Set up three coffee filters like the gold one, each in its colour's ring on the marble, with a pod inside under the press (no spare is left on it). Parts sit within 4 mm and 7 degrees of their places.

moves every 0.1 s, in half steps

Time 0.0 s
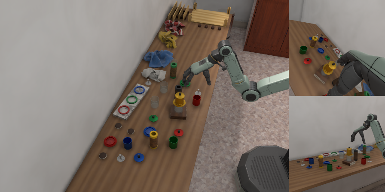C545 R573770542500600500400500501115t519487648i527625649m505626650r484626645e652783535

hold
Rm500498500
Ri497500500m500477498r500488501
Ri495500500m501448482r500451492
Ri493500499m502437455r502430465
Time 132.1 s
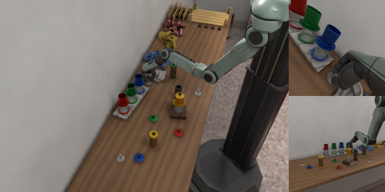C545 R502825615500600500402500518008t520540648i531567650m508568650r487548580e598766558

Rt499504500i500494500m500495500
Rt499500500i500499500m500499500
Rt500505499i499499499m500499499r500500498
Rt501505498r500500496
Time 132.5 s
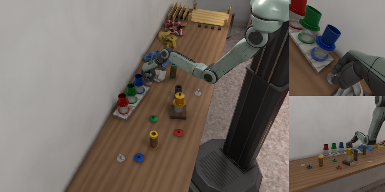C545 R502825615500600500402500518005t519541649i531565650m508565650r487548579e598766558

Rt501507499i499496499m500497499
Rt501505499r500500496
R500496500m500496499r500500497
R500486500r500500497
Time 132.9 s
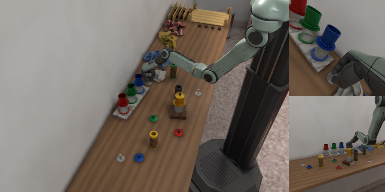C545 R502825615500600500402500518004t520542649i531564651m508565650r487548574e598766558

R500470500r500501497
R500448498
R500430496
R497414494
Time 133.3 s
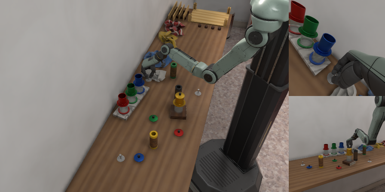C545 R502814615499600500402499518004t520542649i531564651m509565650r487549572e598766558

R493404491500500500500
R488400484
R483404476500500500500
R474412463
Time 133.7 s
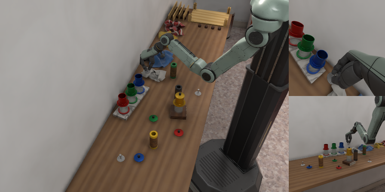C545 R500793612499600501402499518004t520542649i531564651m509565650r487549571e594764559

R464422449
R453440436500500502500
R450464430
R457490438
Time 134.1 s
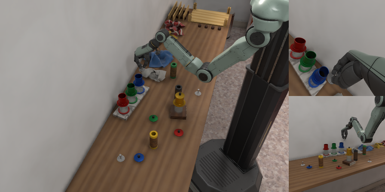C545 R491780598498600501402498518004t520542649i531564651m509565650r487549571e587762556

R469512456
R485522476
R497518494
R500510502500500502500
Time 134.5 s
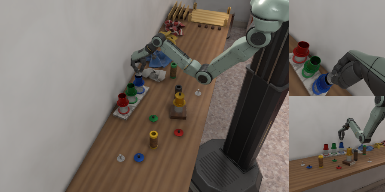C545 R486783592498600501402498518004t520542649i531564651m509565650r487549571e586762553

hold
R502502500
hold
hold
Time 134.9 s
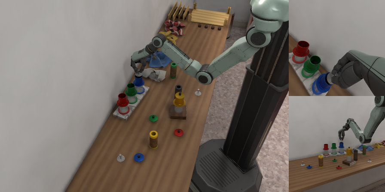C545 R486784592497600501402497518004t520542649i531564651m509565650r487549571e587762553

hold
hold
R498506500
R496514500
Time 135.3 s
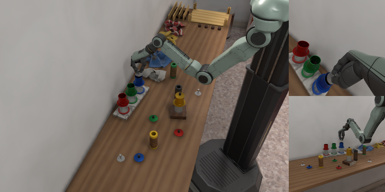C545 R486785593497600501402497518004t520542649i531564651m509565650r487549571e587762553

R496520500
R500522500
R502520500
R500520500
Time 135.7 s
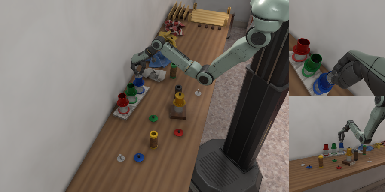C545 R486789593497600500402497518004t520542649i531564651m509565650r487549571e588763552

R500514500
R500510498
hold
hold
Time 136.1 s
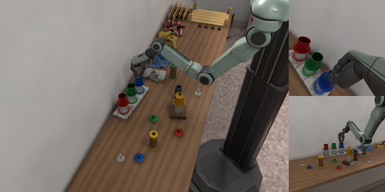C545 R486792592497600500402497518004t520542649i531564651m509565650r487549571e589764551

hold
hold
R500500500500498500500t500504499i500498499m499498499r500501500
Rt500501500i500499500m500499500r500501500
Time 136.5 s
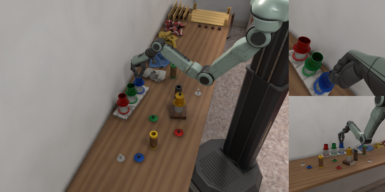C545 R486792592497600501402497518004t520542649i531564651m508565650r487550571e589764551

Rt500499500i500501500m500501500r500499500
R500498500r500499500
Rt500499500i500501500m500501500
R500496500t500499500i500501500m500501500
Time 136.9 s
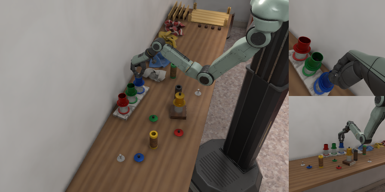C545 R486791592497600500402497518007t520540649i531566651m508566651r487549571e588764552

R500486500t500497500i499503500m500503500
R498472496t500494500i499508500m500508500r500500502
R497458477t500492500i500513500m500511500r500499505
R494454453500498498500t500491499i500512499m500512499r500499506
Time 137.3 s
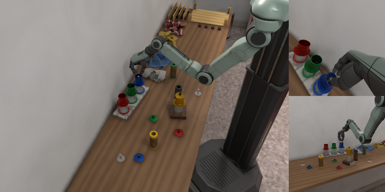C545 R485786591497600500402497518020t520534649i530573651m508574650r487549574e587763552

R487466422500494498500t500495499m500507499r500500505
R480484397500492500500t500499500i500503500r500500503
R477500385500490500500r500500502
R478510381498490498500t500502500
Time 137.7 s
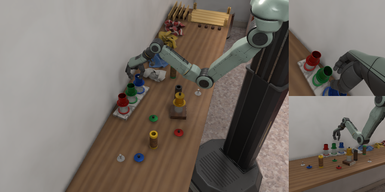C545 R482781570497600501401497512031t520530649i530581650m508580649r487548579e585764544

R478516381498492498500
R480522381500492500500
R480524381500490500500
R478522381498490500500
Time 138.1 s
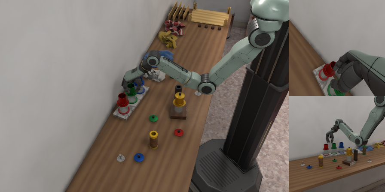C545 R477786544499600501400499506030t520531648i530581650m508581649r487548579e585765533

R478520381498490500500
R478522383500492500500
R478522383500492502500
R478522383498490502500
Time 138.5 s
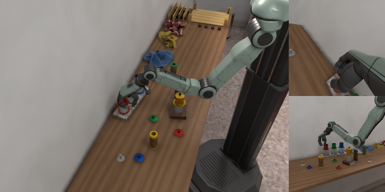C545 R472791518499600501400499499030t520531648i530581650m508581649r487548579e583765524

R478522381498490500500
R478522381500492500500
R478522383500492500500
R480526383498490500500
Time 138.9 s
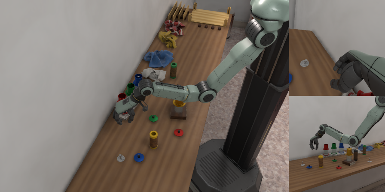C545 R468795494499600501400500493030t520531648i530581650m508581649r487548579e579761514

R479530385498490502500
R479536387500492502500
R482546397500492500500
R482554411498494502500
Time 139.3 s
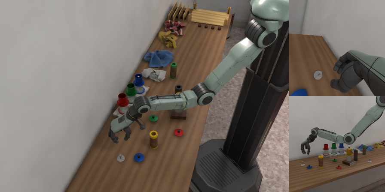C545 R463804467500600501401500485030t520532648i530581650m508581649r487548579e573755503

R489558442498496502500
R493554471
R497540490
R498522498
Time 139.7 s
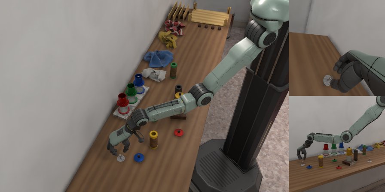C545 R461815458500600500401500484030t520532648i530581650m508581649r487548579e570751499

R500512502
hold
hold
hold
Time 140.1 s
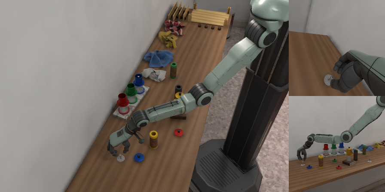C545 R461817458499600500401499484030t520531648i530581650m508581649r487548579e570751499

hold
R500510500500498498500t500503500i500496499m500497500
R500520500t500504500i500494499m500496500
R500524502i500495500m500496500
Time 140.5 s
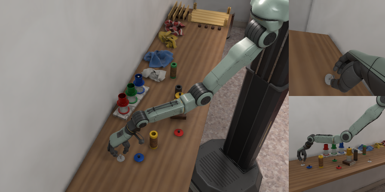C545 R461819458500600500401500483025t520534648i530577650m508578650r487548579e569750499

R500524502t500504500i500497500m500496500
R500522500i500496500m500496500
R500518500t500503500i500496500m500496500
R500512500t500503500i500496500m500496500
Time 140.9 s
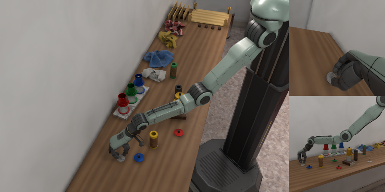C545 R461824458500600500402500483016t520538648i530572650m508573650r487548579e568750499

R500506500t499504500i500496500m500496500
Ri500496500m500495500
Rt500504500i500496500m500495500
Rt500504500i500495500m500495500
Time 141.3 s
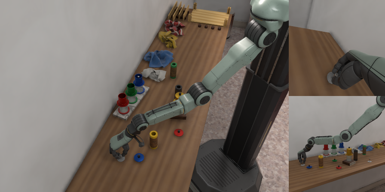C545 R461825458500600500401500483007t519542649i530568650m508567650r487548579e568749499

Rt500499500i500497500m500495500
Rt500501500i500499500m500499500
R500502500t501506498i499498499m500499499r500500498
Rt501506498i500499499m500501499r500500497
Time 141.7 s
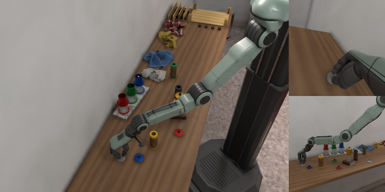C545 R461825458500600500401500483005t519542649i531566650m508565650r487548579e568749499

R500498500t501506498i500498499m500499499r500500496
R500486500t500505499r500500497
R502470502i499497499m499497499r500501497
R503450512500502502500
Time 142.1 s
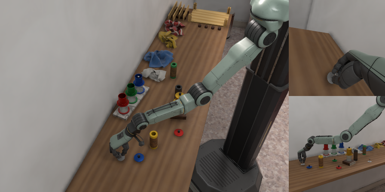C545 R461822458500600500401500483004t519543648i531566650m508566650r487549575e569750499

R503436527
R506430551500504500500
R509426578500508500500r500500499
R512432602500510498500t501505499i499496499
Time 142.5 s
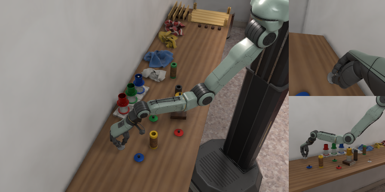C545 R462807469498600500401498486003t519543648i531566650m508565649r487549573e574756505

R512440618500510498500r500501498
R513448626500510500500
R515452629500512500500
R515456629502512498500
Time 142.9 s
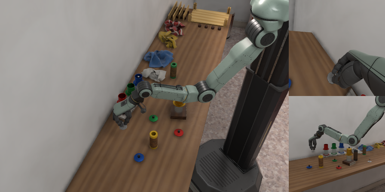C545 R465794495498600499400498495003t519543649i531566650m508565649r487550571e578761515

R515458629502512498500
R515460629500512498500
R513458630500512498500
R513456630502512500500
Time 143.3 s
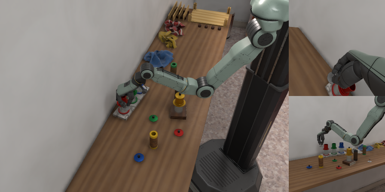C545 R469785523498600499400498503003t519543649i531566650m508565649r487550571e579762526

R515458631502512500500
R515462631502512500500
R515468629500512500500
R514482618500510498500
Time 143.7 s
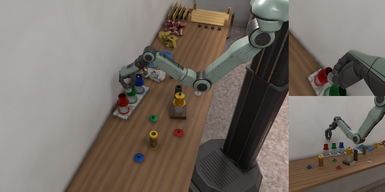C545 R472777551497600500401497512003t519543649i531566650m508565649r487550571e578761537

R512500606502510498500
R509520576502508500500
R507536543
R502534518
